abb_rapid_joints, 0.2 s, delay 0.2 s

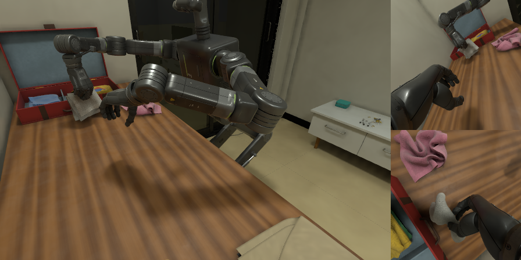R joints 106 25 -84 69 93 -99 -72, 593 -177 123, 26 -52 -81, -38 72 -58, 9, tips 20 31 124, 23 57 125, 7 53 125, -10 43 56, -22 42 51. L joints 82 65 -57 99 118 -60 -39, 523 227 162, 14 -31 -94, -38 86 -34, 34, tips 15 -22 124, 21 -71 126, 4 -71 125, -13 -72 122, -28 -74 109. Torso joints 172. Base. Camera 650 858 471, -46 -73 -51, -84 54 0
T_ROB_R: MoveAbsJ [106.0,24.5,-84.1,68.9,93.3,-99.3,-72.4], vmax, fine, tool0;
T_ROB_R: g_MoveTo 9.4;
T_ROB_R: Set_thumb [19.8,30.7,124.3];
T_ROB_R: Set_index [23.5,56.8,125.4];
T_ROB_R: Set_middle [6.6,53.4,124.6];
T_ROB_R: Set_ring [-10.0,43.3,55.7];
T_ROB_R: Set_little [-21.8,41.6,50.6];
T_ROB_L: MoveAbsJ [81.8,65.4,-56.7,99.3,118.5,-60.3,-39.1], vmax, fine, tool0;
T_ROB_L: g_MoveTo 34.2;
T_ROB_L: Set_thumb [14.9,-21.9,124.3];
T_ROB_L: Set_index [21.1,-71.2,125.8];
T_ROB_L: Set_middle [3.9,-71.0,125.3];
T_ROB_L: Set_ring [-12.5,-71.5,121.9];
T_ROB_L: Set_little [-27.7,-73.7,109.4];
Set_torso [171.7];
Set_base [0.0,0.0,0.0];

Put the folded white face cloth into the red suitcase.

T_ROB_R: MoveAbsJ [104.0,22.2,-87.6,75.9,86.9,-97.0,-64.0], vmax, fine, tool0;
T_ROB_R: g_MoveTo 0.2;
T_ROB_R: Set_thumb [16.6,43.6,121.3];
T_ROB_R: Set_index [22.4,50.5,123.0];
T_ROB_R: Set_middle [6.3,48.5,122.5];
T_ROB_R: Set_ring [-10.3,42.9,55.8];
T_ROB_R: Set_little [-21.1,40.9,51.3];
T_ROB_L: g_MoveTo 34.1;
T_ROB_L: Set_thumb [15.0,-22.0,124.3];
T_ROB_L: Set_index [20.7,-71.9,125.5];
T_ROB_L: Set_middle [3.8,-71.3,125.7];
T_ROB_L: Set_ring [-12.3,-71.1,121.7];
T_ROB_L: Set_little [-27.4,-73.5,109.5];
Set_base [-0.1,0.1,0.0];
